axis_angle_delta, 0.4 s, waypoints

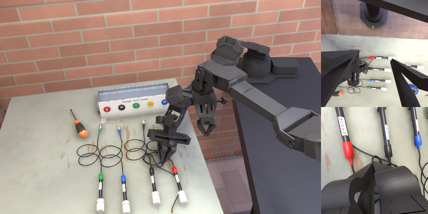R 474 81 23, 27 43 -86, 89 24 40, 0. L 338 102 213, -3 -1 -100, 0 100 -1, 66. Camera 418 807 868, 6 -77 -64, -100 -5 -3

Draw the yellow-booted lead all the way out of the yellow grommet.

right position: 0.1 0.1 0.1; rotation: 0.80 -0.60 -0.01 0.1; gripper: 2.6
left position: 0.0 0.0 0.0; rotation: 0.67 -0.66 -0.34 0.1
